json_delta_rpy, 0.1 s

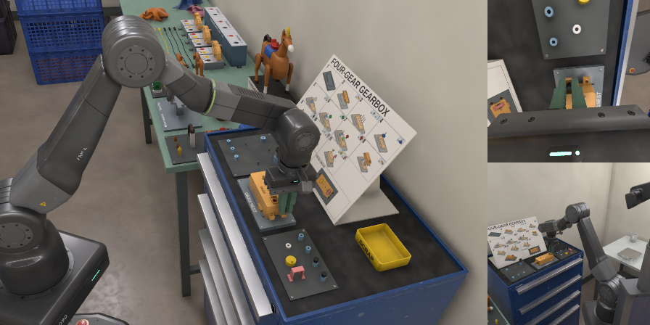R 580 290 52, 0 0 -100, -82 -57 0, 9. Base. Camera 658 -455 771, -20 76 -62, 95 29 6

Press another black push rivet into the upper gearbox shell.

{"arm": {"position": {"x": -0.1, "y": 0.0, "z": -2.0}, "grip": 0.00}}
